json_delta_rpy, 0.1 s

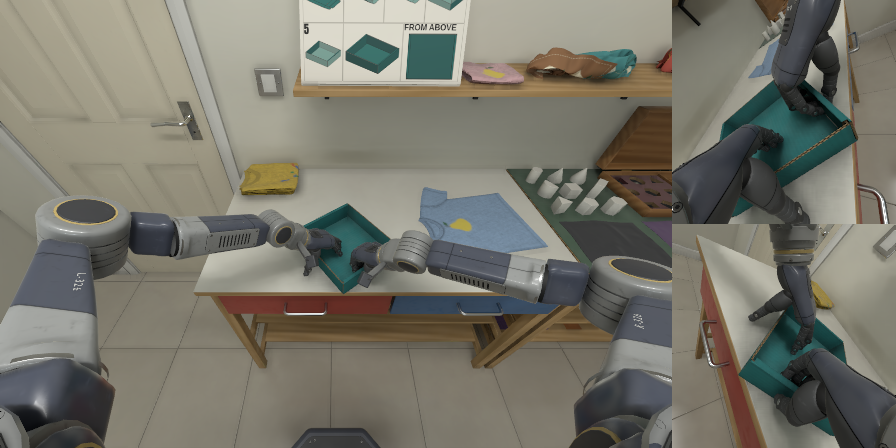R 514 -75 827, 0 -1 -100, 80 60 0, 4, tips 16 40 122, 22 58 124, 4 59 124, -12 60 120, -27 60 109. L 566 37 817, 1 0 -100, -62 79 0, 96, tips 15 12 123, 21 -106 124, 4 -107 126, -12 -106 122, -28 -104 102. Base. Head 0 46. Camera 108 0 1446, 70 0 -72, 0 -100 0

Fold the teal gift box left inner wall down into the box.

{"right": {"position": {"x": -0.2, "y": 0.1, "z": -1.1}, "rotation": {"roll": -0.5, "pitch": 0.7, "yaw": 0.0}, "grip": 0.00}, "left": {"middle": {"middle_x": -0.2, "middle_y": 0.1, "middle_z": -1.1}}}
